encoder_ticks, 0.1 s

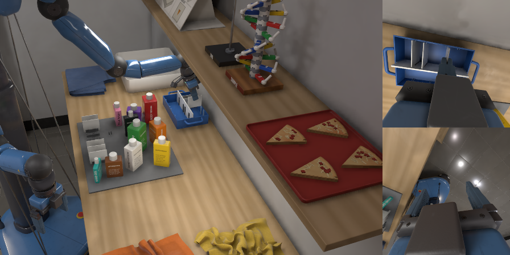R joints 13 4 110 0 -115 -13, 439 -299 152, 0 0 -100, 0 -100 0, 94. L joints 46 31 63 0 -77 0, 495 652 116, 20 21 -96, 72 -69 0, 2. Torso joints 732. Base. Camera 1168 -848 1133, -33 73 -59, 90 44 4
2196,2097,3303,2048,745,1899,94,2577,2399,2769,2049,1170,2047,2,732,0,0,2048

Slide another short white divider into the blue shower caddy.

2196,2097,3302,2048,745,1899,94,2577,2402,2745,2049,1190,2048,0,732,0,0,2048
